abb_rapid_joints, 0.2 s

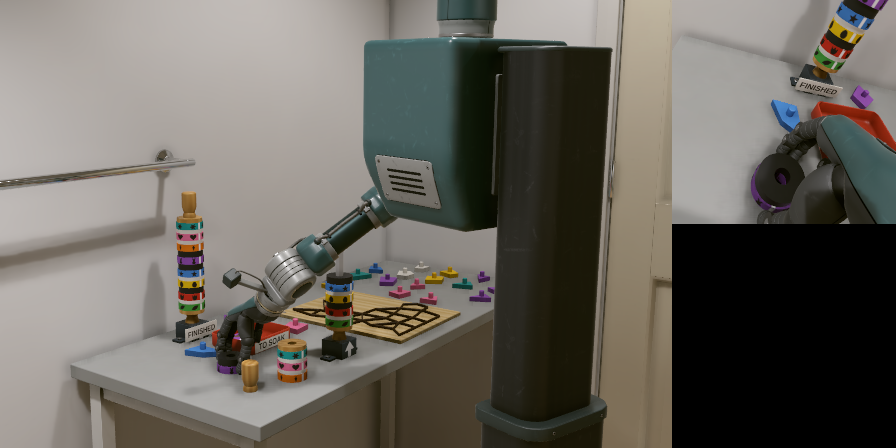R joints 68 17 -116 74 21 -41 116, 607 30 18, 6 26 -96, 99 -11 3, 58, tips 15 10 125, 24 83 125, 7 83 125, -10 40 64, -21 39 58. Torso joints 780. Base. Camera -722 771 557, 79 -58 -18, -59 -81 0
MoveAbsJ [68.5,17.2,-116.1,73.6,21.3,-40.6,115.8], vmax, fine, tool0;
g_MoveTo 58.3;
Set_thumb [15.1,9.8,124.5];
Set_index [24.0,83.1,125.5];
Set_middle [6.5,83.1,125.5];
Set_ring [-10.0,40.4,64.2];
Set_little [-21.2,39.0,58.2];
Set_torso [780.0];
Set_base [0.0,0.0,0.0];

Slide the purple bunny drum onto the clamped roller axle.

MoveAbsJ [67.0,18.2,-114.9,73.1,18.6,-38.7,117.6], vmax, fine, tool0;
g_MoveTo 58.8;
Set_thumb [15.1,9.4,124.5];
Set_index [23.9,83.3,125.5];
Set_middle [6.5,83.3,125.5];
Set_ring [-10.0,40.2,65.3];
Set_little [-20.8,39.1,58.8];
